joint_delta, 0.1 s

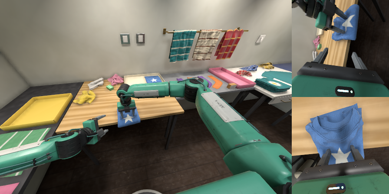R joints 88 14 -99 83 -91 80 67, 611 12 810, 0 1 -100, 6 -100 -1, 65. L joints 70 59 -94 137 11 -54 0, 530 149 863, 77 -39 -51, -56 -1 -83, 80. Torso joints 539. Base. Head -12 38. Camera 139 -16 1341, 76 -16 -62, -21 -98 0

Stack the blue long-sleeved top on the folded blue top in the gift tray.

R500499499500500500500501 L425488494489323520542500 B500500500
